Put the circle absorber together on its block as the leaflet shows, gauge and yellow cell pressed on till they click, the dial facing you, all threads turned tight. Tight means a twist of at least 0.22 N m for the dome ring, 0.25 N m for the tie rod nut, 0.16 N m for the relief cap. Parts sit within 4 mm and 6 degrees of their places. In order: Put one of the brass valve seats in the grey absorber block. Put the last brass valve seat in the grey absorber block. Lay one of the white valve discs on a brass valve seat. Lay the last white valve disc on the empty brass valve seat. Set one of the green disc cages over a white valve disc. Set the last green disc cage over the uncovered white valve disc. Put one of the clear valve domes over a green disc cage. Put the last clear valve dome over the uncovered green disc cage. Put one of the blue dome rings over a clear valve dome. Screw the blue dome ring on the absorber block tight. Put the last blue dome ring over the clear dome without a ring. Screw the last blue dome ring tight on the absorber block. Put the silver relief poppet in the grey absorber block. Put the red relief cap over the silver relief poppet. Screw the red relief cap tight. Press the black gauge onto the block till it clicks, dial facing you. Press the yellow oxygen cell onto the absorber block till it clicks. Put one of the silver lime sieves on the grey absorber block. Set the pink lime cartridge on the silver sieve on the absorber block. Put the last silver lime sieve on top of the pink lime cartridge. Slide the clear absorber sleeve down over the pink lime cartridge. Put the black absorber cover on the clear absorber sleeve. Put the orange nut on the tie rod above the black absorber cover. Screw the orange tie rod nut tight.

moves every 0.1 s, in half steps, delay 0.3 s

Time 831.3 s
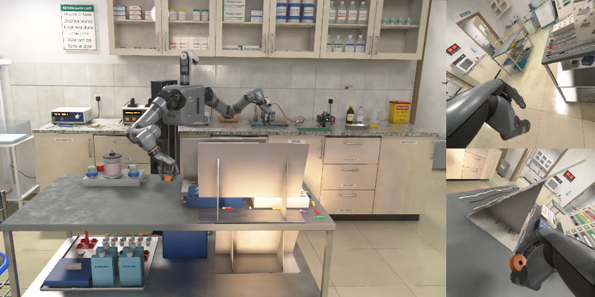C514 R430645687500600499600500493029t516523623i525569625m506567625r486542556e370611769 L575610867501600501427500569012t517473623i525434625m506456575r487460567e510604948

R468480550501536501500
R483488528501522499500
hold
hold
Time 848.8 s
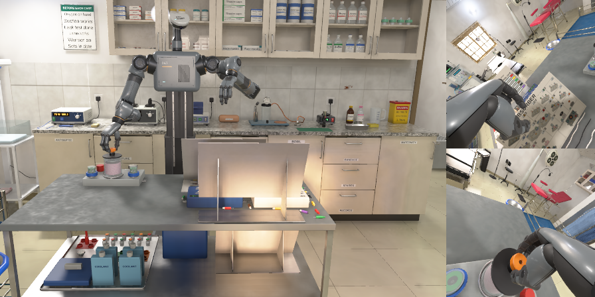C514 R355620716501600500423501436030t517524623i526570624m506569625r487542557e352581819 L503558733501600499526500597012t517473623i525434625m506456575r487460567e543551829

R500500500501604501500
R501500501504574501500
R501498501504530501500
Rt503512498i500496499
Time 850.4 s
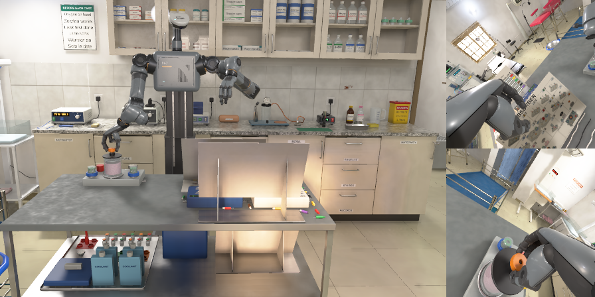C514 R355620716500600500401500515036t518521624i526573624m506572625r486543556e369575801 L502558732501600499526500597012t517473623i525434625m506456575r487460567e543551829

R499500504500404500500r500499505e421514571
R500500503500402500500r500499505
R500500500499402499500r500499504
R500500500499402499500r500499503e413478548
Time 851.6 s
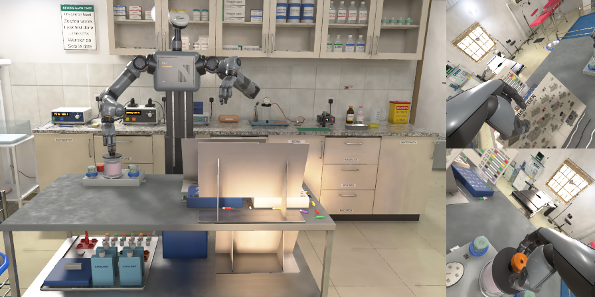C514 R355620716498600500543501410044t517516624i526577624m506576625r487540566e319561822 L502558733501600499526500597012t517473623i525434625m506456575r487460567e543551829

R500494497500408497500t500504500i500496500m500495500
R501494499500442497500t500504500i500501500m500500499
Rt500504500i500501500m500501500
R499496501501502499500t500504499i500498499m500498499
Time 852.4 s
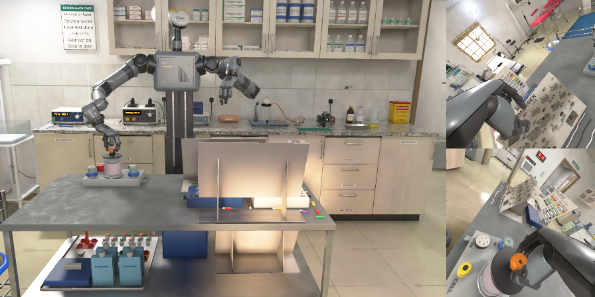C514 R355620716500600500594500465032t516524624i526572624m506571625r487540566e319552806 L502558733501600499526500597012t517473623i525434625m506456575r487460567e543551829

R501498504499592499500t502510498r500500497
R503498503499594499500t502511497i499493499m500494498e526558553
R504500501497596500500r500500497
R504500499499598501500
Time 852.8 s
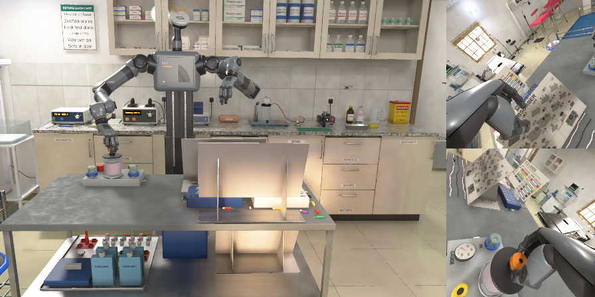C514 R354620716499600501553501415029t516525623i526572625m506569625r487540562e316556819 L502558733501600499526500597012t517473623i525434625m506456575r487460567e543551829

R504498499499598501500r500501497
R503498500499598501500
R501498499500598500500
R501498499500598500500t503511498r500501499
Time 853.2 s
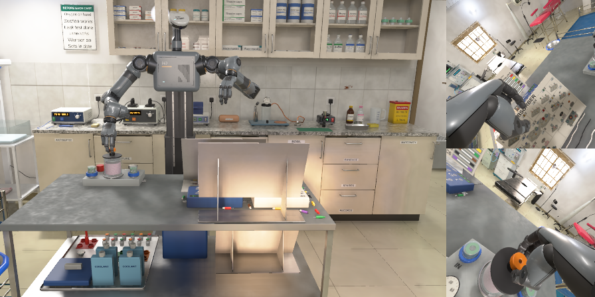C514 R355620716500600501483501401029t516525623i526571625m506568624r487541559e330572825 L502558733501600499526500597012t517473623i525434625m506456575r487460567e543551829

R501498499500598503500e583516447
R503498497500598503500
R503498497501598501500
R501498496500596500500
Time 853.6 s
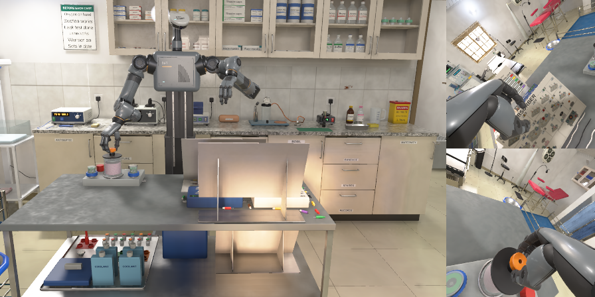C514 R355620716500600500421500438029t516524623i526570625m506568624r487542557e348579818 L502558733502600499526500597012t517473623i525434625m506456575r487460567e543551829

R500498497501594501500
R501498499501564501500
R501498499500526503500
hold
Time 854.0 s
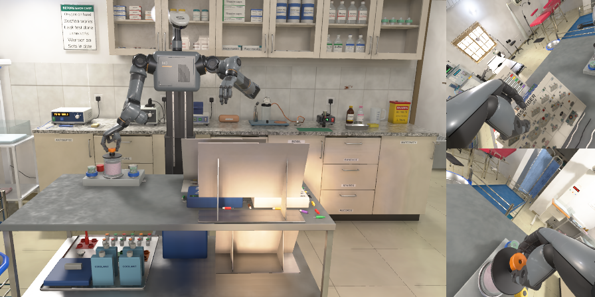C514 R355620716501600500400501506029t516524623i526570624m506568624r487542557e366576803 L503558733501600499526500597012t517473623i525434625m506456575r487460567e543551829

hold
R500498497500498500500t503510498i500496499m500496499r500501499
R500498497500496500500t501504499i500498499m500498499
R500498497500494500500t500499500i500501500m500501500r500499500
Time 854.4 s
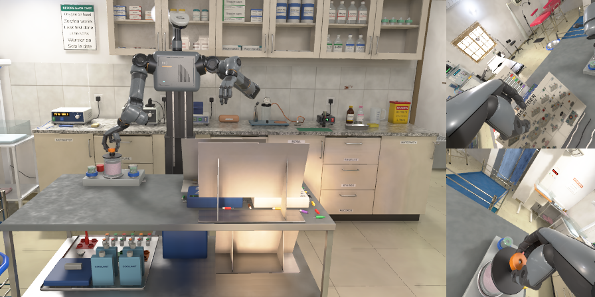C514 R355620716500600500402500517029t516524623i526570625m506568624r487542557e368575801 L502558733501600499526500597012t517473623i525434625m506456575r487460567e543551829

R499498499500494500500r500499501
R499498499500494500500t500498500i500501500m500502500e487502504
R499500499500486500500t500498500i500502500m500502500
R499500499500454500500t500495500i500505500m500505500
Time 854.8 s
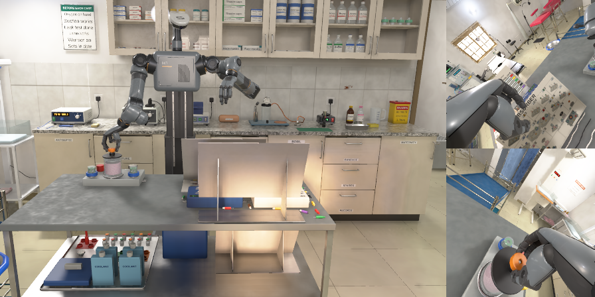C514 R355620716500600501401500514032t516523623i526572625m506569624r487542557e368575802 L502558733501600499526500597012t517473623i525434625m506456575r487460567e543551829

R501500501499420499500t500494500m500508500r500499504
R500500503499406499500t501496500r500499505
R499500504500404500500m500503500r500499505e416506568
R499500504500402500500r500499505
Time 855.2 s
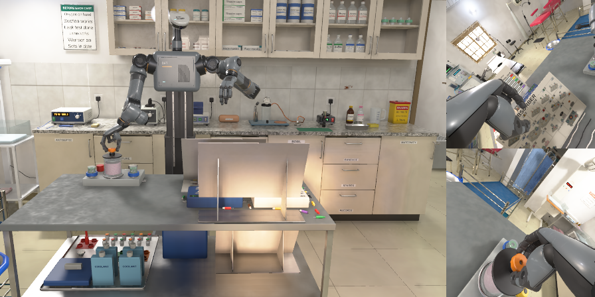C514 R355620715500600501401500488039t516519623i526575625m506573625r487542557e363577805 L503558732501600499526500597012t517473623i525434625m506456575r487460567e543551829

R499500501499402499500m500499500r500499504
R499500499499402499500r500500503
R500500500499402499500r500500502e412458530
R499498501499402499500
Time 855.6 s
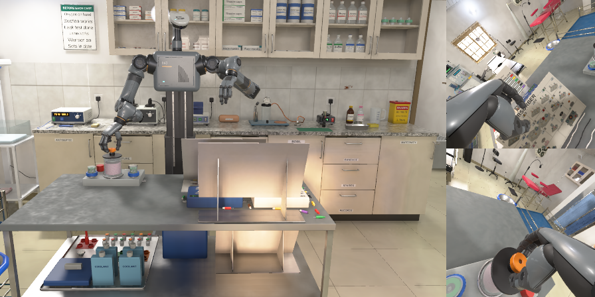C514 R355620716499600501442500419045t517517623i526577625m506578625r487540565e342578822 L502558733501600499526500597012t517473623i525434625m506456575r487460567e543551829

R497498500500402497500
R497498500500404497500
R496498499500404497500t500503500i500497500m500497500
R496498496500406497500t500505500i500495500m500495500
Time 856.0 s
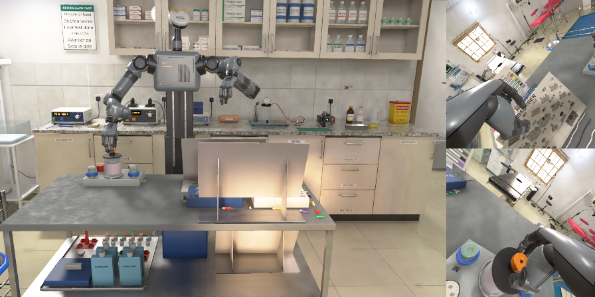C514 R355620716498600501513501401044t517516623i526577625m506577625r487540567e324566825 L502558733501600499526500597012t517473623i525434625m506456575r487460567e543551829

R496498496499408499500m500495500e492456440
R497496497500406500500t500504500i500495500m500495500
R501494499501408499500t500503500i500501500m500501500
R501494499501440496500t500503500i500501500m500501500
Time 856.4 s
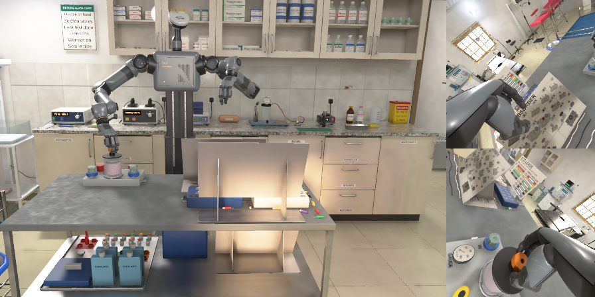C514 R355621716498600500569501428038t517520623i526574625m506574625r487540567e315554817 L502558733501600499526500597012t517473623i525434625m506456575r487460567e543551829

R501496499501482496500t500504500
R500498500501504499500t500503499i500496499m500497499
R500498500500510500500t500508498i499494499m500494498r500500497
R500498500500542500500t501512497i499492499m500492498
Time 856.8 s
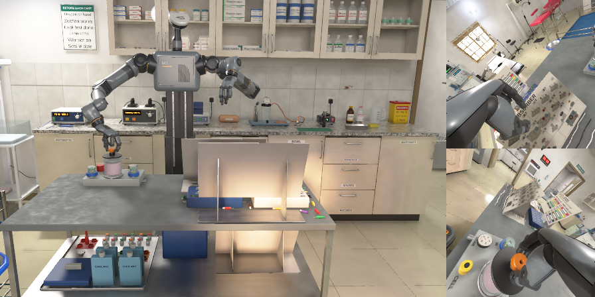C514 R355620716500600500596500472035t517522624i526574625m506573625r487540567e320551804 L502558732501600499526500597012t517473623i525434625m506456575r487460567e543551829

R500500500501578501500t501509498i500495499m500495499r500500497
R500500503500590500500t501510498i500495499r500500497
R500498503499590499500t501511498i500494499m500496499r500500497e491526559
R501500501499590499500r500500497
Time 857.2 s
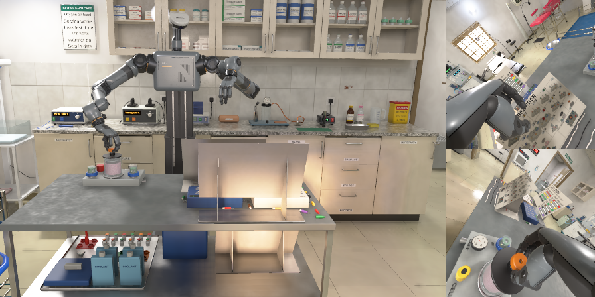C514 R355620716499600501582501443030t517524623i526571624m506569624r487540564e316551811 L502558732501600499526500597012t517473623i525434625m506456575r487460567e543551829

R503500500500594500500t502511498m500495499r500500497
R503498500500596500500
R501500499499596501500r500501497
R501500499500598503500
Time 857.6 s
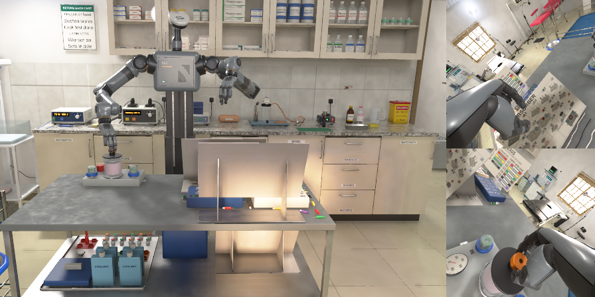C514 R355620716500600500536500407030t516524623i526571624m506570624r487540561e316556821 L502558733501600499526500597012t517473623i525434625m506456575r487460567e543551829

R501500499501598501500
R500500497501598501500r500501499
R500500497501598501500
R500500500501598501500e583514442
